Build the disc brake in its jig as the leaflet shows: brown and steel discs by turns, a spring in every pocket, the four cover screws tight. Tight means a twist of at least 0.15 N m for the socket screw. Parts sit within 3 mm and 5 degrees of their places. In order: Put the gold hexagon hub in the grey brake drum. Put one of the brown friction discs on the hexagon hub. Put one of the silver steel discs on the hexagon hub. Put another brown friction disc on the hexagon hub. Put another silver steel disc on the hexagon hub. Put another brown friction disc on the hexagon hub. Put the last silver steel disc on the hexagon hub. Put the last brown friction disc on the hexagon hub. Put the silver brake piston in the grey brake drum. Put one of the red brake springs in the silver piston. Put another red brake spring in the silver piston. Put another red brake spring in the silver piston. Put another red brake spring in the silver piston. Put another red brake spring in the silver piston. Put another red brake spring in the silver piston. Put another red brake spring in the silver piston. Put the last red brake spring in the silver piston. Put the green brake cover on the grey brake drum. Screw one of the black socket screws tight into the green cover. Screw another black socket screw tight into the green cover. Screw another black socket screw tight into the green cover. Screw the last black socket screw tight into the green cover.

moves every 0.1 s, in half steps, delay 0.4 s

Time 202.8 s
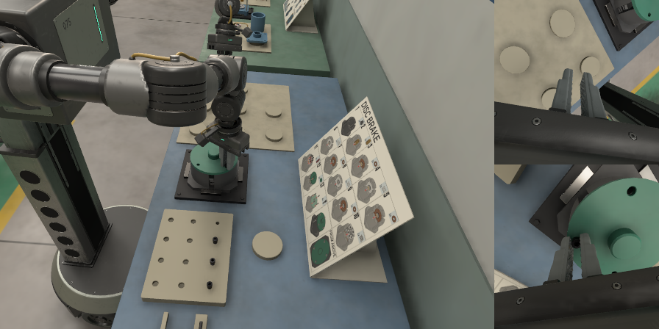C544 R499672425500600500425500566011e477578373 L492648508498590456425469441012e466575592

R500500500
hold
hold
hold
hold
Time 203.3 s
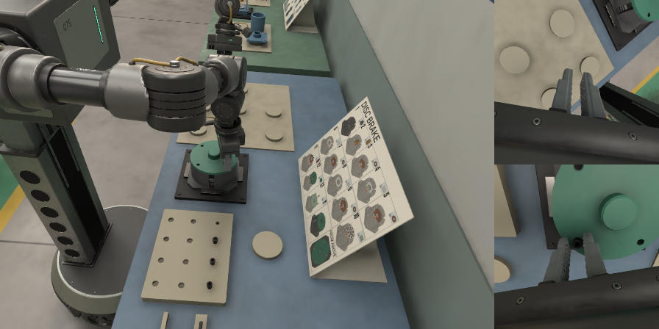C544 R498672425500600500482500598019e477580373 L492648507498590456425470441012e466576592

R500476500e498468503
R500456497500496500500e493442502
R498456486500478500500e489442491
R493474469500454500503
R494488449500428500500
R495496435500406500500
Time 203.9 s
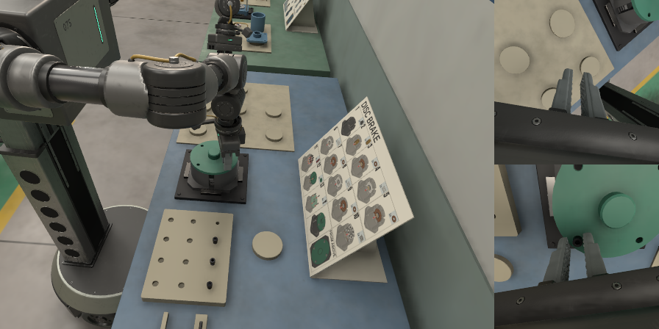C544 R499669425501600500481500598019e477578373 L492648507498590456425469441012e466576592

R494500427499396502500
R492500428499394502500e475478448
R491500430500394500500e472474451
R492498428500394500500
R491500427500394500500
